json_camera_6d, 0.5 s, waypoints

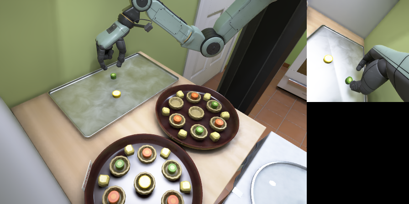R -167 -150 748, -10 71 70, -87 28 -40, 22, tips 19 28 149, 20 85 150, 8 53 89, -13 48 79. Base. Camera 511, 7 -70 -71
{"arm": {"position": [-0.167, -0.150, 0.748], "rotation": [0.477, 0.650, -0.591, -0.873, 0.276, -0.402], "gripper": 0.022, "thumb": [0.019, 0.028, 0.149], "index": [0.020, 0.085, 0.150], "middle": [0.008, 0.053, 0.089], "ring": [-0.013, 0.048, 0.079]}, "base": [0.000, 0.000, 0.000]}

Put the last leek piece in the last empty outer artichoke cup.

{"arm": {"position": [-0.168, -0.129, 0.769], "rotation": [0.469, 0.654, -0.594, -0.877, 0.268, -0.398], "gripper": 0.023, "thumb": [0.019, 0.027, 0.149], "index": [0.019, 0.085, 0.150], "middle": [0.008, 0.053, 0.089], "ring": [-0.013, 0.048, 0.079]}, "base": [0.000, 0.000, 0.000]}
